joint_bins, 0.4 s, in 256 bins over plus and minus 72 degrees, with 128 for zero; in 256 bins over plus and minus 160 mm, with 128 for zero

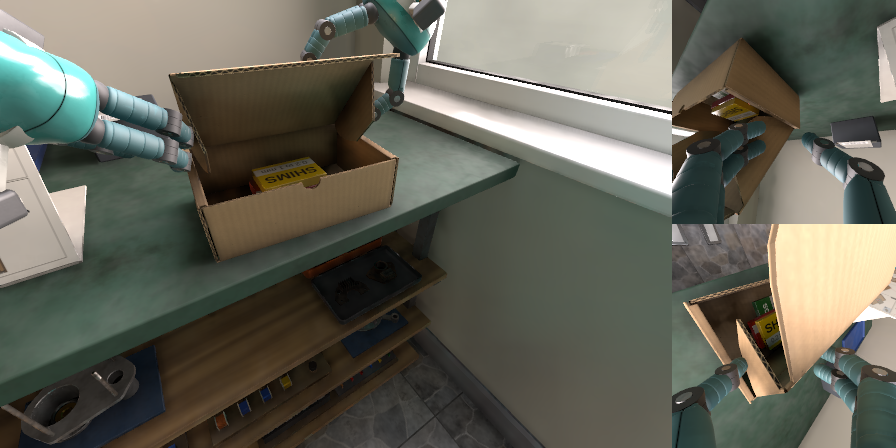R joints 59 68 -45 90 110 -62 -51, 533 -218 930, 17 63 -76, 21 73 65, 73, tips 0 -48 145, 12 44 147, -12 41 146. L joints 120 40 -127 118 10 -40 35, 507 0 915, 62 -44 -65, 58 82 0, 39, tips 0 28 146, 12 -28 147, -12 -28 146. Torso joints 471. Base. Head -27 38. Camera 185 -39 1034, 70 -36 -62, -45 -89 0

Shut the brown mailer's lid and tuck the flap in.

141 127 119 130 108 124 109 154 128 125 128 128 132 128 128 128 128 156 137 122 143 148 133 128 26 128 120 127 128 135 127 128 135 127 127 128 128 128 128 128
